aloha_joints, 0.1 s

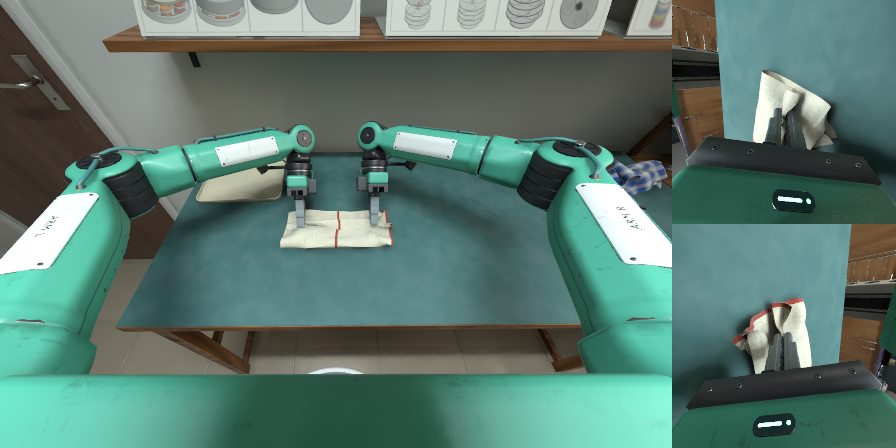R joints 86 22 -98 75 123 -105 -37, 543 -100 808, -68 0 -74, -74 -3 68, 3. L joints 83 22 -93 76 119 -105 -31, 539 92 802, -66 -2 -75, 75 2 -66, 8. Torso joints 500. Base. Head 0 50. Camera 131 0 1287, 64 0 -77, 0 -100 0
[1.441, 0.388, -1.627, 1.330, 2.085, -1.841, -0.545, 0.07, 1.501, 0.380, -1.716, 1.306, 2.147, -1.836, -0.641, 0.02, 0.500, 0.000, 0.000, 0.000, -0.002, 0.874]

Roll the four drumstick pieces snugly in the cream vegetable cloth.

[1.441, 0.387, -1.627, 1.329, 2.085, -1.842, -0.545, 0.05, 1.501, 0.384, -1.721, 1.313, 2.133, -1.822, -0.632, 0.00, 0.500, 0.000, 0.000, 0.000, -0.002, 0.871]
